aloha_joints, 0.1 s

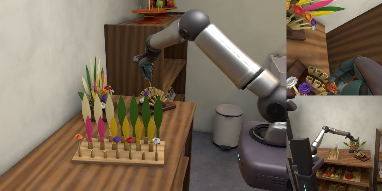R joints 15 52 -40 67 23 31 -15, 587 -451 201, -19 -26 -95, 79 -62 1, 15, tips 13 38 125, 24 69 126, 2 67 126, -10 40 66, -21 39 60. Torso joints 683. Base. Camera 222 847 619, 27 -89 -35, -96 -29 -1
[0.257, 0.915, -0.704, 1.167, 0.407, 0.533, -0.268, 0.16, 0.013, 0.038, 0.125, 0.024, 0.069, 0.126, 0.002, 0.067, 0.126, -0.010, 0.040, 0.066, -0.021, 0.039, 0.060, 0.683, 0.000, 0.000, 0.000]

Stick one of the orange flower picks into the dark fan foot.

[0.253, 0.916, -0.705, 1.183, 0.408, 0.507, -0.268, 0.00, 0.015, 0.056, 0.118, 0.023, 0.061, 0.125, 0.003, 0.058, 0.123, -0.010, 0.040, 0.066, -0.021, 0.040, 0.060, 0.683, 0.000, 0.000, 0.000]
